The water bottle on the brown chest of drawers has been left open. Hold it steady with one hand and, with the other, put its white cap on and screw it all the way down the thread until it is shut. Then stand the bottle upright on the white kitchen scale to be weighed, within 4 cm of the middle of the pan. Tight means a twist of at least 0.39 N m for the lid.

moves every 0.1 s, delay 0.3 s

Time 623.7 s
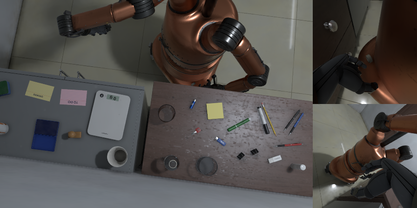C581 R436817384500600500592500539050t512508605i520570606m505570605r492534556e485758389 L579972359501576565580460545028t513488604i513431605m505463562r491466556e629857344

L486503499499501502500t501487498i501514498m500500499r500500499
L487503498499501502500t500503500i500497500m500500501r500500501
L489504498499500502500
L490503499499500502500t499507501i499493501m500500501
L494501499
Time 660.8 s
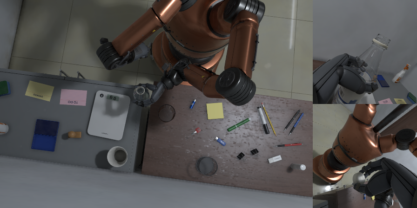C581 R483774344500600499583500556023t513519604i521556606m505554605r492536547e518707373 L479788309402520509509500600046t512489604i517427607m504435605r489431602e560720301

R481476510500482500500 L482502541500508500500e488528498
R482480510500482500500 L483504540500508499500e483524502
R483492509500483501500e500500500 L484507536500508499500e480521505
R485505508500484501500 L486510531500507500500
R490517506500486500500 L489516525500506500500
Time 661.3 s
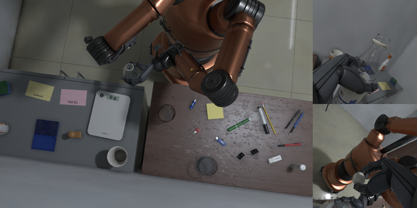C581 R472759349501600500559500581023t513519604i521556606m505554605r492536547e514703377 L468788333405520523523500597046t512489604i517427607m504435605r489431602e550731301

R493524505500488500500 L491519523500506500500
R494528504500489500500 L492521520500506500500
R495528504500490500500e508512491 L493522517500505500500
R497523503500493501500e510515489 L494518513500504500500
R498516501500495501500e510514491 L497512509500503500500
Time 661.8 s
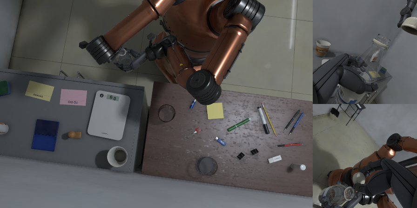C581 R465763353501600500534500594023t513519604i521556606m505554605r492536547e514704376 L461795349409520535536500593046t512489604i517427607m504435605r489431602e539741304

R499508501e505508495 L499505505
R500502501e502502499 L500501502
hold
hold
hold
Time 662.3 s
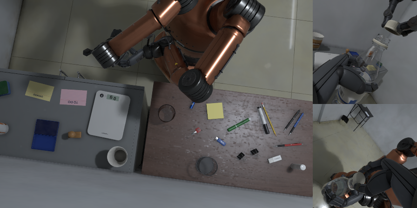C581 R463774354500600500522500598023t513519604i521556606m505554605r492536547e518710372 L458804356411520541542500591046t512489604i517427607m504435605r489431602e534749307

hold
R502502499
R504504499
R504504499
R503504499
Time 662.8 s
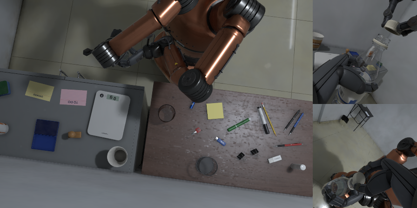C581 R463774354500600500522500597023t513519604i521556606m505554605r492536547e518710372 L458804356411520541542500591046t512489604i517427607m504435605r489431602e534749307

R501503499
R500503500
R500504501
R501504501
R501504500
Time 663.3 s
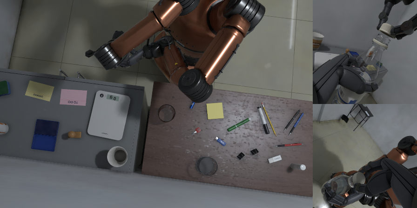C581 R464776353500600500522500597023t513519604i521556606m505554605r492536547e519711371 L458804356411520541542500591046t512489604i517427607m504435605r489431602e534749307

R501504500
R500504500
R500504501 Lt502484499i500503501m500514496r501504501
hold
hold
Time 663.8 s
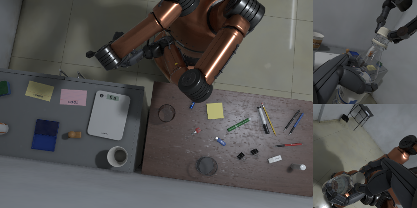C581 R464778353500600500522500597023t513519604i521556606m505554605r492536547e519712371 L458804356411520541542500591046t512489604i517427607m504435605r489431602e534749307

hold
R501498500
R501494500 Lr500502499
R500491501
R500490501
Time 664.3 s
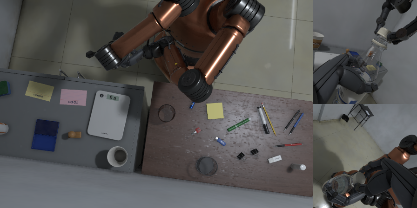C581 R464779353500600500522500597023t513519604i521556606m505554605r492536547e519712371 L458804356411520541541500591048t512490605i517424607m503435605r490431603e534749307

hold
hold
R500499500
hold
hold
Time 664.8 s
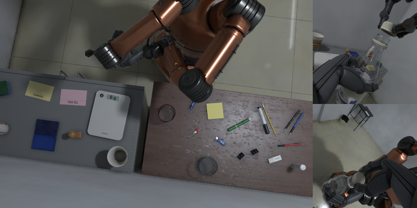C581 R464775353500600500522500597023t513519604i521556606m505554605r492536547e519710372 L458804356411520541542500591048t513490605i517424607m503435605r490431602e534749307

R500501500
R500503499
R500503499
R500503500
R500503500
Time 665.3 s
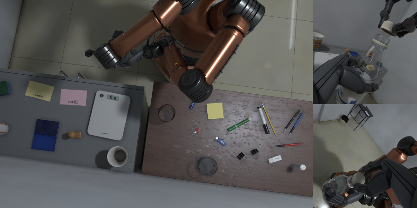C581 R464775353500600500522500597023t513519604i521556606m505554605r492536547e519710371 L458804356411520541542500591048t513490605i517424607m503435605r490431602e534749307

R501504500
R501505500 Lt500483498r500502500
R500504501
R500503501
R501503501
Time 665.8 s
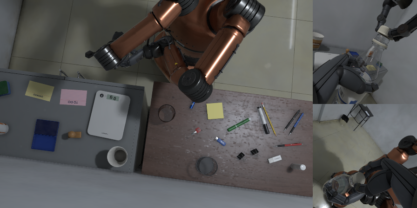C581 R464778353500600500522500597023t513519604i521556606m505554605r492536547e519712371 L458804356411520541542500591048t513490605i517424607m503435605r490431602e534749307

Ri497484494
R500500500
hold
hold
R500500500499506500500
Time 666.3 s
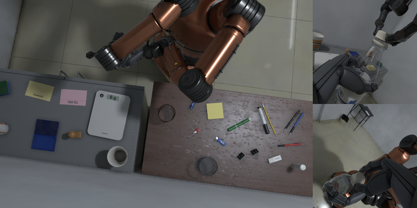C581 R464780353500600500522500597023t513519604i520556606m505554605r492536547e519712371 L458804356411520541542500591047t512489604i517424607m503435605r490431603e534749307

R500500500499514500500
R500501500500523500500
R500501500500529500500
R499500500499537500500
R499500500499542500500
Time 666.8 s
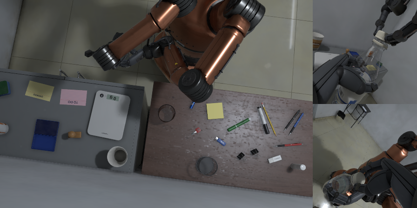C581 R464780353500600500532500595023t513519604i520556605m505554605r492536547e516713371 L458804356411520541542500591047t512489604i517424607m503435605r490431603e534749307

R499500500500545500500
R499500500500545500500e481485514
R500500500499545500500e484477517
R500500501499545500500
R500500501500546500500
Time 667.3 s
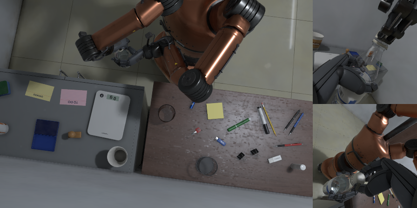C581 R464780353500600500586500552023t513519604i520556605m505554605r492536547e506713373 L458804356411520541542500591047t512489604i517424607m503435605r490431603e534749307

R500501501500545500500
R500501501500545500500
R500500501500545500500e516485505
R500500501500545500500 Lt503483499m501513497r500503500
R501501501500545500500
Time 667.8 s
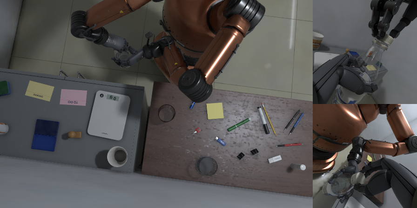C581 R464780353500600499595500470023t513519604i520556605m505554605r492536547e503703379 L458804356411520541542500591047t511490604i517425607m503435605r490431603e534749307

R501501501500544500500e529489503
R501501502500545500500
R501501501500545500500e537495500
R501501501501545500500 Lt504482498r500502500
R502501501501545500500e544503498
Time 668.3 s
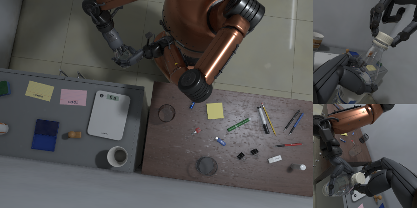C581 R463780353500600499540499408023t512519604i520556605m505554605r492536547e514695382 L458804356411520541542500591048t511490604i517425607m503435606r489431603e534749307

R502501501501544500500
R502502501501543500500e542509499
R502502501501540499500 L500499500500500499500
R502502500501536500500e529507503
R502502500501530500500e521507502 Lt505483499
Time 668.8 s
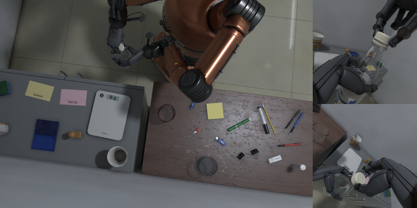C581 R463780353500600499457499410023t512519604i520556605m505554605r492536547e536694383 L458804356411520541542500591047t511490604i517425607m503435606r489431603e534749307

R502502500501524500500
R502501499501518499500t502520495i498488497m500491497
R502501499501510499500t500507499i499496499m500497499
Rt500499500i500501500m500501500
Rt500497500i500503500m500503500
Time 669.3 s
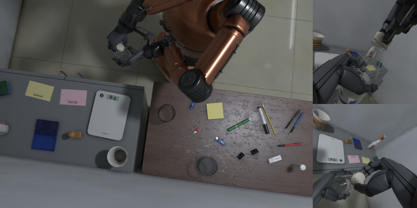C581 R463780354499600499412499453023t513519604i520556605m505554605r492536547e549697384 L459804356411520541541500591047t512490604i517425607m503435606r489431603e534749307

Rt500495500i500505500m500505500
Rt500484499i500516499m500518499r500499504
R501501499501499500500t500485500i500521499m500524499r500497505 L500499500
Rt500489500i500517499m500518499r500498506 Lt501482498m501512496r499499500
Rt500496500i500505500m500506500r500499505
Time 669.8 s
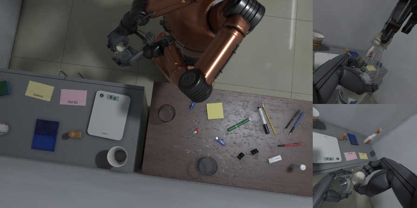C581 R463780354500600499408499462030t512516604i520560606m505558606r492536547e551698384 L458804356411520541541500591047t513490604i517425607m503435606r489431603e534749307

Ri500498500m500498500
Rt500501500r500500502 Lt500483499r500503500
Ri500498500r500500501 Lt499484499r501504499
R501499500
R501497501 Lt500483499r501501499
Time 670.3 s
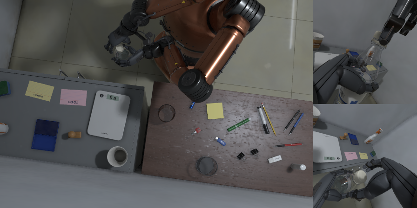C581 R464780353500600500408500461063t512502604i520578605m505578605r492534554e551699383 L458804356411520541542500591047t514489604i517425607m504435606r489431603e534749307

R500495501
R500493500
R500491500 Lr500504500
R501491500
R501493501
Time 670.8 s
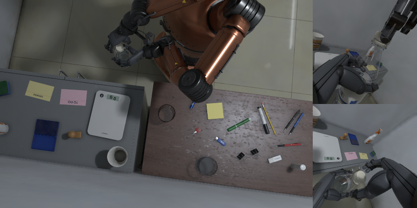C581 R464779354500600500408500461060t512503604i520576605m505576605r492534555e552698384 L458804356411520541542500591048t513490604i517425607m504435606r489431602e534749307

R500496501 Lr500502500
hold
R500499500
hold
hold
